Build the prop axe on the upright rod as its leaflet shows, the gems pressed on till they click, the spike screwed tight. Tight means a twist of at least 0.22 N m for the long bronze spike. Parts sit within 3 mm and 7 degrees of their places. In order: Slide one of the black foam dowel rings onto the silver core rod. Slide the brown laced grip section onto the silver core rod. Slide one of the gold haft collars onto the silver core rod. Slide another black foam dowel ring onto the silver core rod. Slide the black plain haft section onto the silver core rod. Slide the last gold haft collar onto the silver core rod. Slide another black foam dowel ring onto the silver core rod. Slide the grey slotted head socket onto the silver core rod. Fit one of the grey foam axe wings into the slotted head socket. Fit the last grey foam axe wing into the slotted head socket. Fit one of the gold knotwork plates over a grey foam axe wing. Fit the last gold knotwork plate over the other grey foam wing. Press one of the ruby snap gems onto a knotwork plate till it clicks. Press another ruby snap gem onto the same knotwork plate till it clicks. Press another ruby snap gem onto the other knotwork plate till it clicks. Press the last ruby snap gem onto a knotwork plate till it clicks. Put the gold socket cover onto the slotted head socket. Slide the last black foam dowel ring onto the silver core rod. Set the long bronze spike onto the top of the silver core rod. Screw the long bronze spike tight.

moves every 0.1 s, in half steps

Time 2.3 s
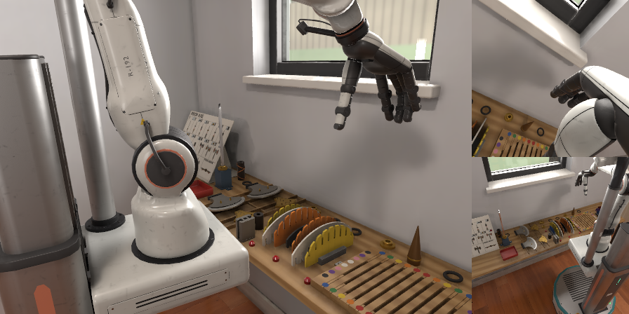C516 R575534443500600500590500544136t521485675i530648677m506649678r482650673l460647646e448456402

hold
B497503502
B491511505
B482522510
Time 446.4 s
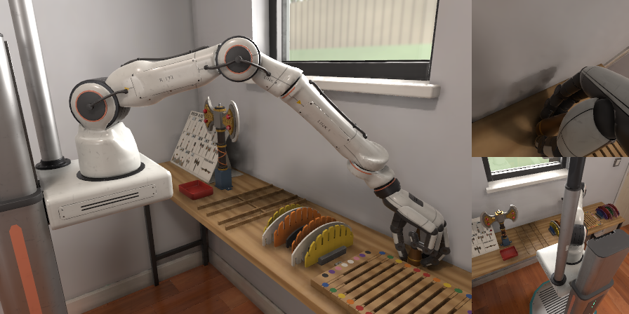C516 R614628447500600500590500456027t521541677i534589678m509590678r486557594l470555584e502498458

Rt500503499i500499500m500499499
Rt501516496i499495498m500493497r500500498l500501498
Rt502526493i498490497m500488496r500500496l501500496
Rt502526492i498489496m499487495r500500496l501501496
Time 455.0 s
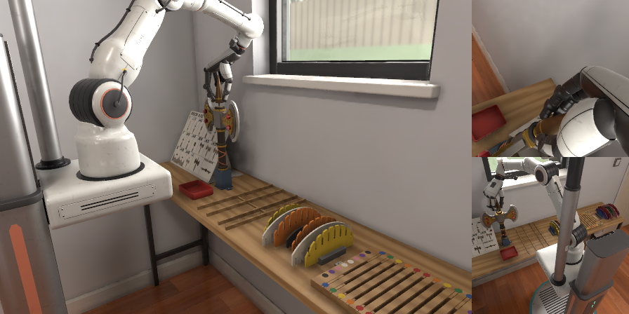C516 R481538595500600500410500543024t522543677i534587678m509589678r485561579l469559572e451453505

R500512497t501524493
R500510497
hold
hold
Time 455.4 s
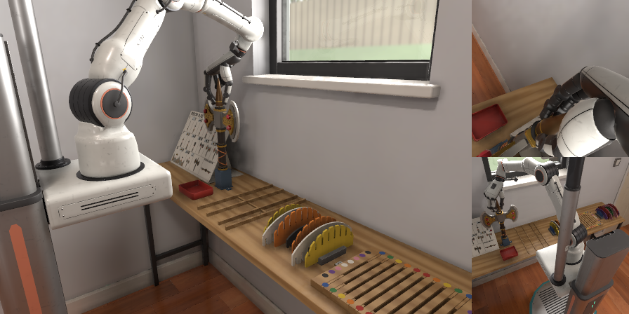C516 R481540595500600500410500543024t522543677i534587678m509589678r485561579l469559572e451453505

R500500497
R500500497500506500500
R500500497500536500500t501526492m499486494
R498500496500566500500t502529490i498487496m499484493
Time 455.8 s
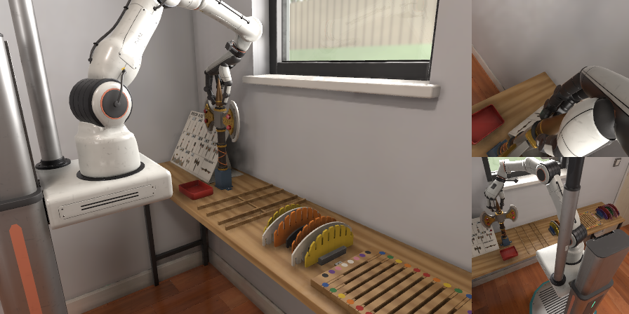C516 R481540595500600500415500553024t521543677i534587677m508589678r485561579l469559572e450451503

R500500494501580498500t503532488i498486495m500483492
R500498494501584498500t504534488i497486495m500482492
R500498494503582497500
R500498497503580497500
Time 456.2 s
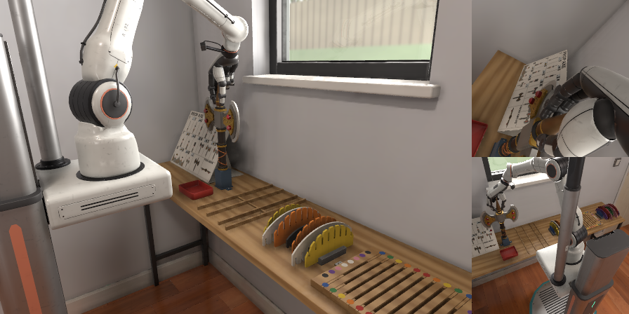C516 R481540595499600499469501595023t520543677i534586677m509589677r485561579l469559572e439441490

R498498496503570497500
R498498496503556497500
R498498496503548497500
R500498497500546497500
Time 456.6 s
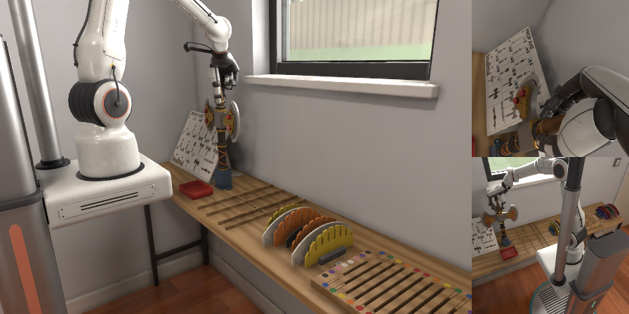C516 R481540594499600500512501599023t520543677i533586677m509589677r485561579l469559572e431436482

R500498497500542497500
R498498499500538497500
R497498497500536497500
R500498497500536497500
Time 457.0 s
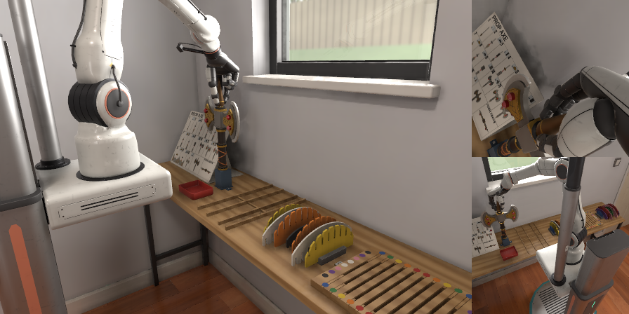C516 R481540594499600500540501592023t520543677i533586677m509589677r485561579l469559572e427435479

R500498497501536498500
R498498499501536498500
R500498497498538499500
R500498497498540499500
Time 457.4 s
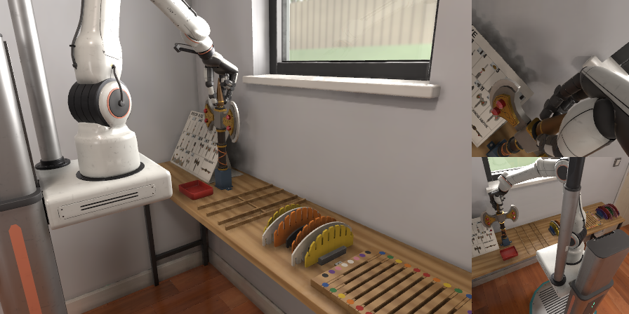C516 R481540594499600500564501576023t520543677i533586677m509589677r485561579l469559572e425435479

R500498497498540499500
R500498497498540499500
R501498498498548499500
R501498498498568499500
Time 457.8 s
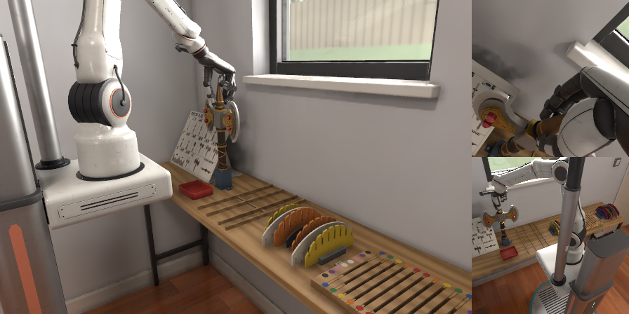C516 R481540594499600500587501549023t520543677i533586677m509589677r485561579l469559572e424435482

R500498500498582499500
R500498500497588497500t505534487
R501498498497594497500
R501498498498594499500
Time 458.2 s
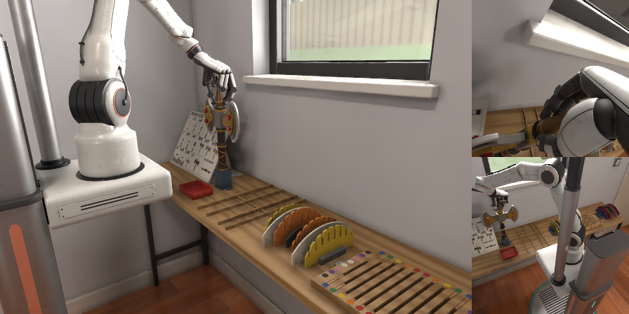C516 R481540594500600501598500482023t521543676i533586677m509589677r485561579l469559572e425440497

R500498497497592500500
R498498499497592500500
R498498499499590502500
R500498497499588502500
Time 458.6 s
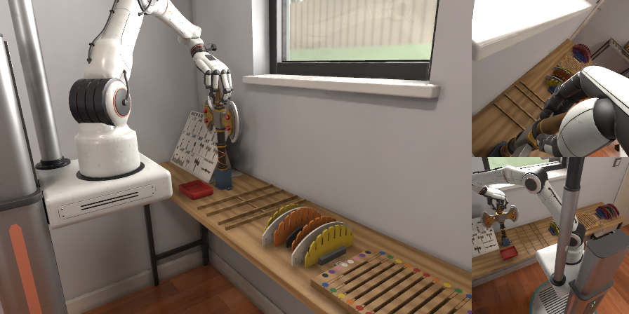C516 R481540594501600501564500423023t521544676i533586677m509589677r485561579l469559572e429453515

R500498497497584503500
R498498499499578502500
R500498497499570502500
R500498497500554503500
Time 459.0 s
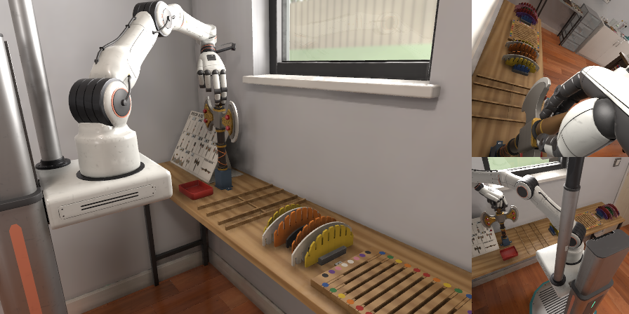C516 R481540595501600500513500401023t521544676i533586677m509589677r485561579l469559572e438468528

R500498497502526501500
R498498496502506501500
hold
Rt505528491i498488496m499484494
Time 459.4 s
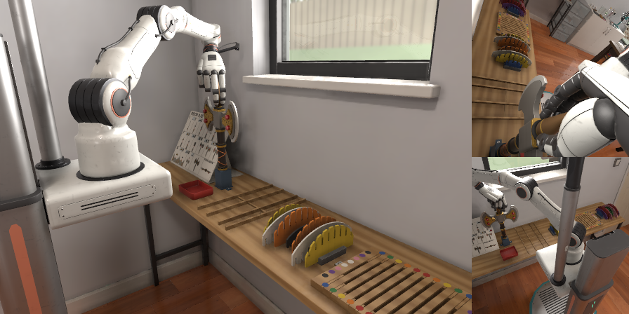C516 R481540595500600500507500400023t521544676i533586677m509589677r485561579l469559572e440471529

Rt503515496i499494498m500491497
Rt500502500i500499500m500499500
Rt499499500i500501500m500501500
Ri500501500m500502500
Rt500499500i500502500m500502500
Rt500499500i500503500m500502500
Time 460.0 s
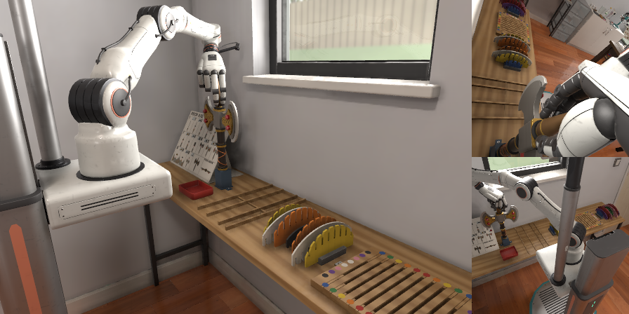C516 R481540595500600500507500400028t521541677i534589678m508592678r485561579l469559572e440471529

Rt500493500i499509500m500508500r500499502l500499502
Rt500492499i500508500r500500505l501497508
Rt500495499i500506500m501504500r500498506l501498505
Rt500499500r501495506l502497505
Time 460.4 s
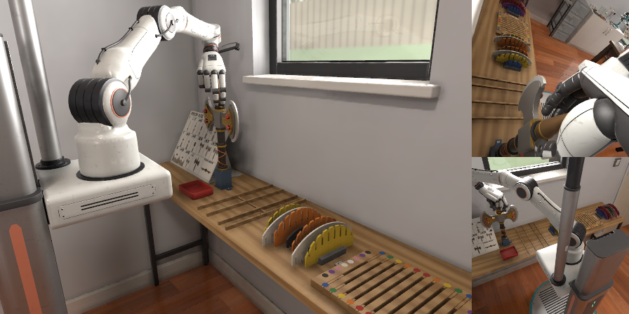C516 R481540595500600500507500400044t521533676i534598678m509599678r486560585l469557578e440471529

Rr500497506l501498504
R500498497r500498505l501498504
R500498497500488500500
R500498497500462500500r500500503l500501502
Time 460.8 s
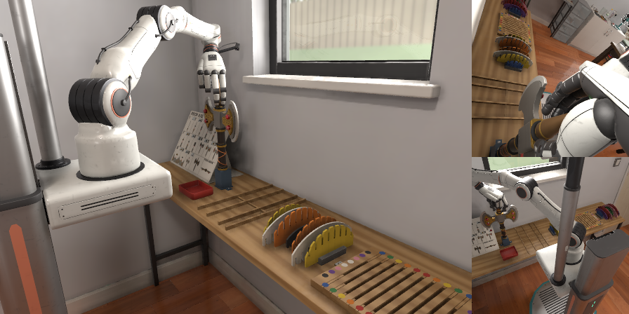C516 R481540595500600500510500401044t521534677i534598678m509599678r486556591l470554582e439470529

R500498497500442500500
R497496497500430500500r500501502l500501502
R498496499501420498500
R497494497501414498500
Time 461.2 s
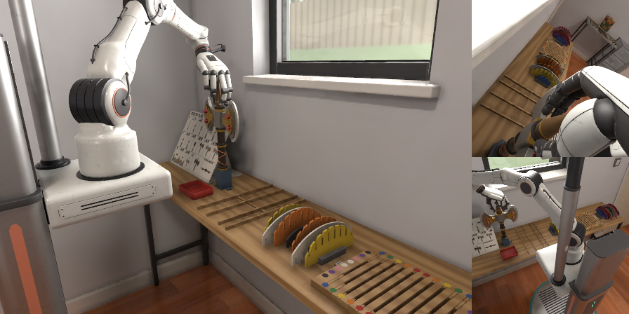C516 R481541595499600500558500419044t521534677i534598678m509599678r486557594l469555585e432458520

R498494496501408498500
R498494496501406498500
R498494496503408497500
R497494497503410497500
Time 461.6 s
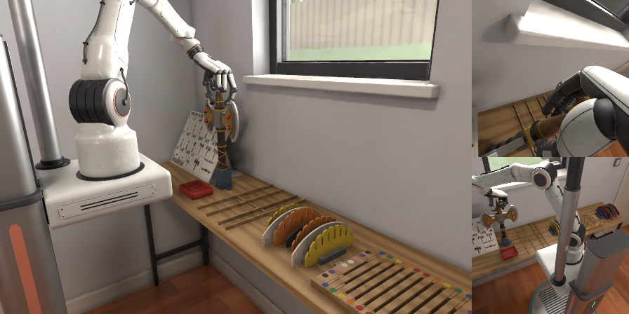C516 R481541595499600499595500468044t521534677i534598678m509599678r486557594l469555585e426443502

R497496497503410500500
R498496496503410500500
R500494494503422500500
R501494496503436500500
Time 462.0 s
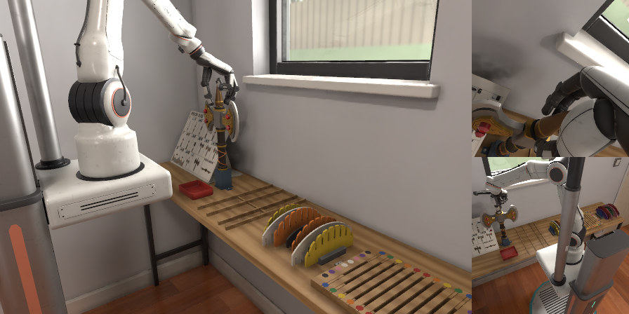C516 R481540595500600498591501541044t521534677i534598678m509599678r486557594l469555585e424436486

R500496497503440500500
R500496497504446501500
R501496496504454501500
R504496495503462500500
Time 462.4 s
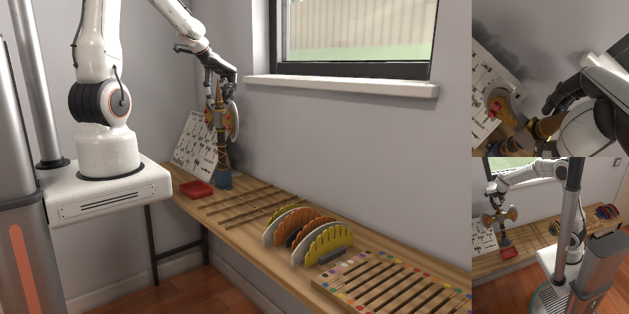C516 R480540595500600499567501574044t521534677i534598678m509599678r486557594l469555585e424435480

R503498497502464501500
R501496496502464501500
R503496497502464501500
R503496497502466501500
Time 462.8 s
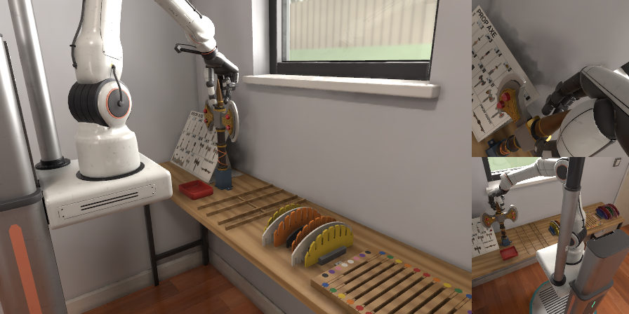C516 R481540595500600499544501590044t521534677i534598678m509599678r486557594l469555585e426435479

R501498498502464501500
R500498497502464501500
R501498496502464501500
R500498497502462501500
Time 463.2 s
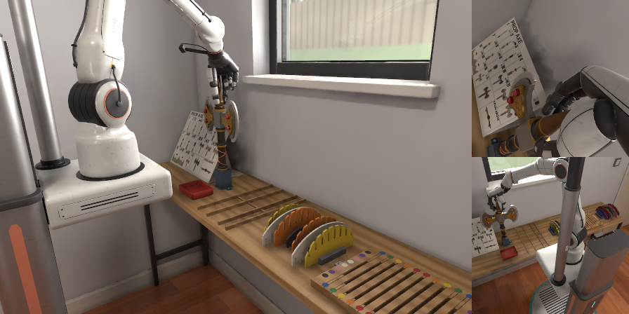C516 R481540595501600499518501598044t521534677i534598678m509599678r486557594l469555585e429435480

R501498498502460501500
R500498497500454503500
R500496497500446503500
R501498498500440503500
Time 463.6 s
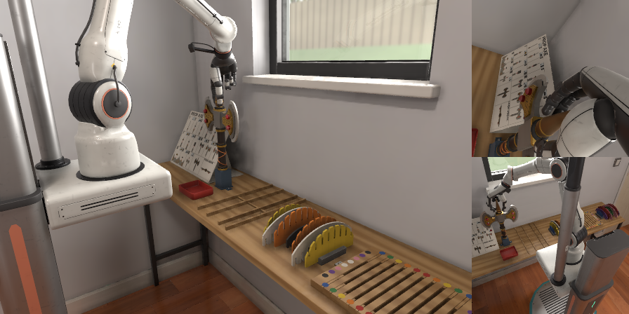C516 R481540595501600499483501598044t521534677i534598678m509599678r486557594l469555585e434438485

R503498497500428503500
R501500496500416503500
R500500497499412502500
R501500498497414503500
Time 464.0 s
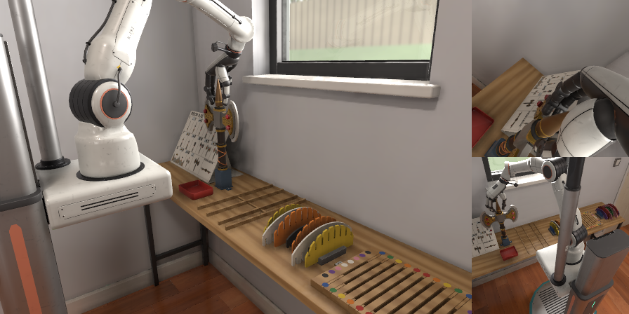C516 R481540595502600501429501571044t521534677i534598678m509599678r486557594l469555585e445445497

R501498498497444503500t501505500i500497500m500495500
R500498497497480503500i500496500
R498496496497496503500t500505500i500496500m500495500
Rt500504500i500496500m500495500
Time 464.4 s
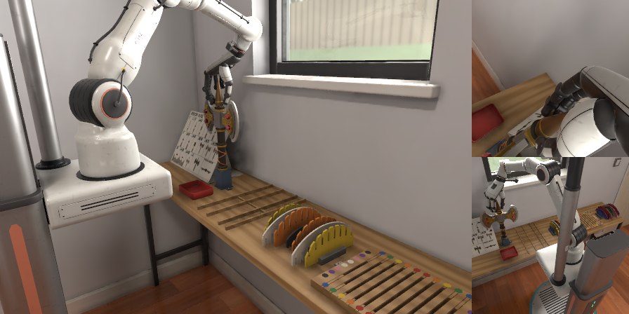C516 R481540595500600501414500551034t522539677i534595678m509594678r486557594l469555585e450451503

R500500497t500504500i500496500m500495500
Rt500504500i500496500m500495500
Rt500499500i500496500m499500500
Ri500496500
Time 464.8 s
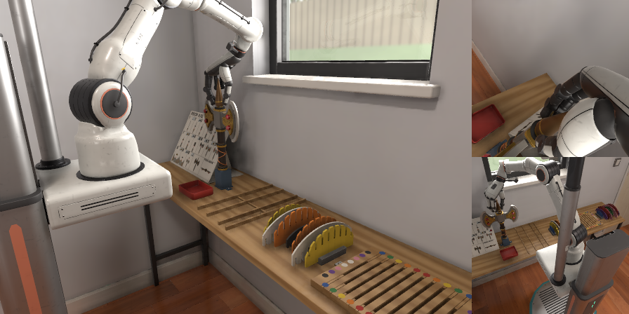C516 R481540595500600500414500551028t521541677i534590678m509590678r486557594l469555585e450451503

Rt500501499i500501500m500499499
Rt501513497i499497499m500493498r500500498l501500499
R500498497500514500500t502522494i499492497m500489496r500500496l501501496
R500498497500548500500t501518496i499492498m500491497r500500496
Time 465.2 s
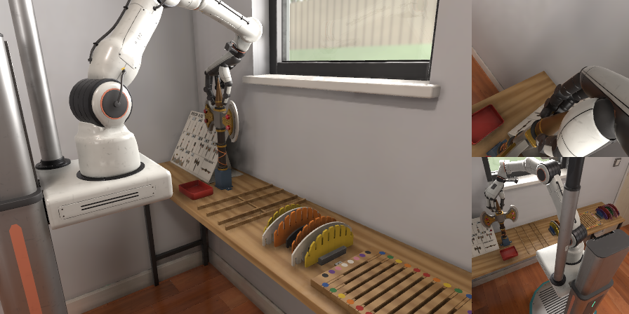C516 R481540595500600499419500559025t521543676i534589678m509589678r486557591l470556582e450451502

R498496496501576498500t502520495i499491498m500489496r500500496l501501496
R500496494501588498500t502523493i498489497m499487495r500500496l501501497
R500498494503588497500t503527491i498488496m499486494r500501496l501501497
R498496496503576497500t503530489i497486495m499484493r500501496l500501497
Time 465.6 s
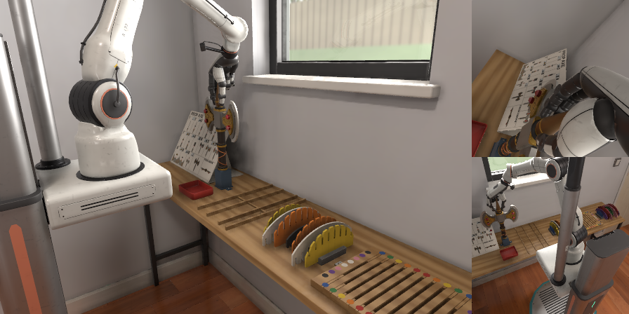C516 R481540595499600498470501595024t521544676i534589678m509589678r486558586l470557578e439441490

R498496496503566497500t504533488i497485495m499483493r500501496l500501497
R500496497503560497500r500501496l500501497
R498496496503550497500r499501496l500501497
R500496497503540497500r499501497l500501497
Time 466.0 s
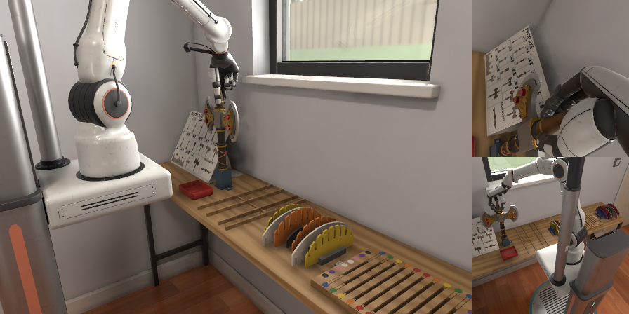C516 R481540595499600500511501599023t521544676i533589678m508589678r486559581l469559573e431436482

R500496497500538497500
R500496497500538497500i498484495r500502499l500500499
R498496499500536497500
R500496497500536497500
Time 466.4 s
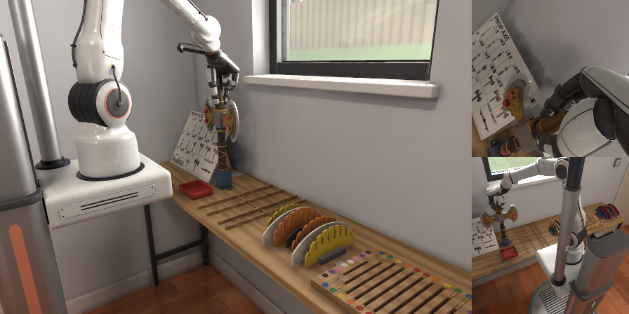C516 R481540595499600499539501592023t522544676i534589678m508589678r486560580l469559572e427435479

R500496497501536498500
R500496497501536498500
R500496497498534499500
R498496499498536499500
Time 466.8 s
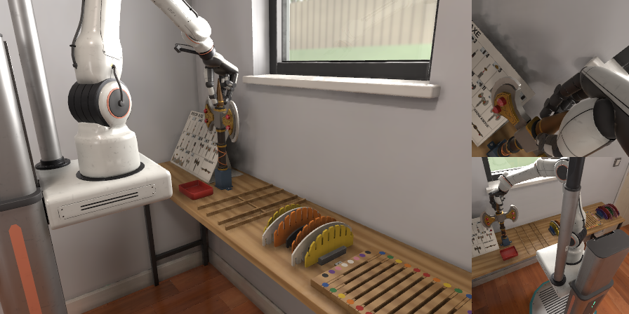C516 R481540595499600500562501578023t522544676i534589678m508589678r486560580l469559572e425435479

R500496497500536497500
R500496497500544497500
R500496497498554499500
R501496498498560499500
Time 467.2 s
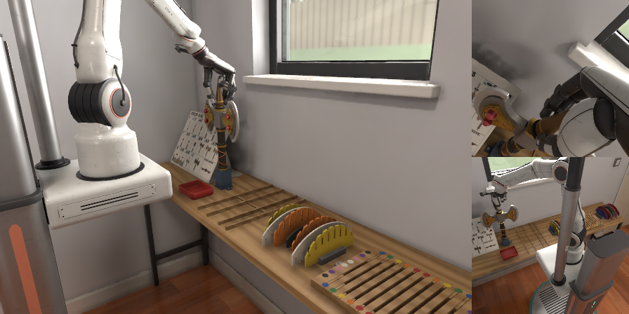C516 R481540595499600500586501551023t522544676i534589678m508589678r486560580l469559572e424435482

R501496498498564499500
R501496498498576499500
R501496498498588499500
R500496500497592500500
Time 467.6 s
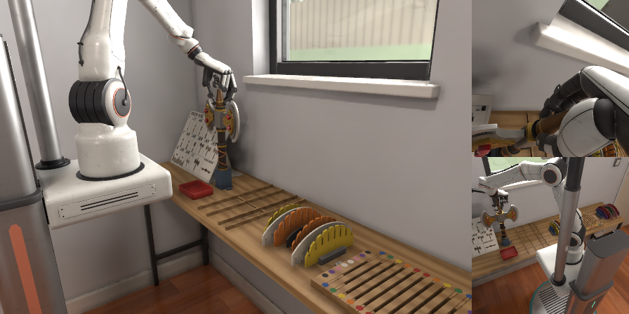C516 R481540595500600501600500493023t522544676i534589678m508589678r486560580l469559572e424439494

R498496499497594500500
R500496497497592500500
R500496497497592500500
R500496497499590502500
